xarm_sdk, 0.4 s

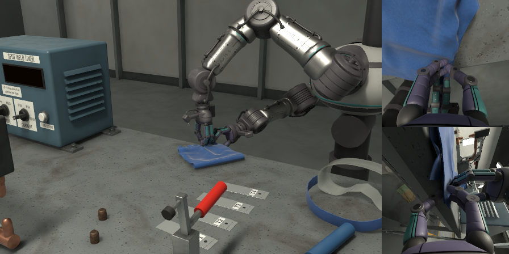R 316 237 862, 30 94 -18, 13 14 98, 5, tips 0 -8 96, 8 7 97, -8 10 96. L 330 264 872, -4 2 -100, 95 -31 -5, 0, tips 0 5 96, 8 -2 97, -8 0 96. Camera -191 1132 1272, 51 -79 -33, -84 -54 -2
right.set_servo_cartesian([316.1, 237.3, 862.3, 100.2, -4.8, 161.5])
right.set_gripper_position(55)
right.move_thumb(0.0, -7.9, 95.9)
right.move_index(7.6, 7.4, 97.0)
right.move_middle(-7.6, 10.2, 96.4)
left.set_servo_cartesian([329.7, 264.5, 872.3, -177.3, -0.2, 71.8])
left.set_gripper_position(0)
left.move_thumb(0.0, 4.8, 96.0)
left.move_index(7.6, -1.5, 97.1)
left.move_middle(-7.6, -0.5, 96.5)

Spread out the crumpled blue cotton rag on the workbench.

right.set_servo_cartesian([316.3, 237.3, 862.2, 100.2, -4.8, 161.7])
right.set_gripper_position(0)
right.move_thumb(0.0, -0.1, 96.2)
right.move_index(7.6, -0.9, 96.5)
right.move_middle(-7.6, 3.9, 96.6)
left.set_servo_cartesian([329.4, 264.0, 870.2, -177.3, 0.0, 71.8])
left.move_thumb(0.0, -9.7, 87.9)
left.move_index(7.6, 10.6, 90.9)
left.move_middle(-7.6, 9.8, 91.4)
